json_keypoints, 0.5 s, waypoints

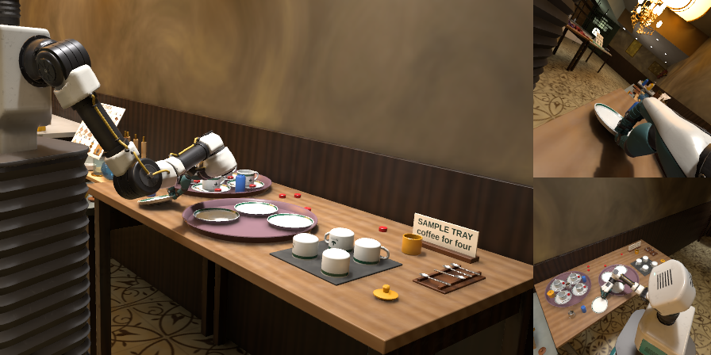R 452 -171 849, 3 43 -90, 7 90 43, 0, tips 14 42 123, 21 52 125, 6 52 124, -9 41 57, -21 40 53. Base. Camera -956 -1320 1320, 85 49 -22, 51 -86 5
{"arm": {"points": [448.6, -222.5, 956.9, 451.5, -179.8, 844.3, 452.9, -161.8, 853.0], "thumb": [14.4, 41.6, 123.0], "index": [20.6, 52.0, 125.4], "middle": [5.8, 52.3, 124.1], "ring": [-9.4, 40.8, 57.3], "little": [-21.2, 40.3, 52.6]}, "base": [0.0, 0.0, 0.000]}

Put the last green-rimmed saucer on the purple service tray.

{"arm": {"points": [451.3, -200.0, 1050.0, 454.2, -157.2, 937.5, 455.6, -139.2, 946.2], "thumb": [17.2, 67.2, 110.8], "index": [19.4, 36.3, 118.2], "middle": [4.8, 40.7, 118.5], "ring": [-10.4, 41.6, 56.6], "little": [-21.2, 41.2, 50.7]}, "base": [0.0, -0.1, 0.000]}
